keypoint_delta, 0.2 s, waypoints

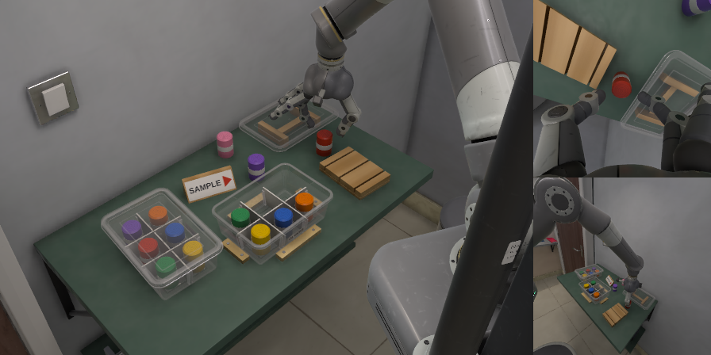R 127 842 1126, -1 100 6, -92 -3 40, 55, tips 0 -41 175, 30 125 157, 0 38 178, -30 125 157. Base. Camera 930, -1 67 74, 100 2 0

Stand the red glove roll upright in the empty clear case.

R500516499492500504509500496t500504501i500500500m500496500r500500500 B500500500
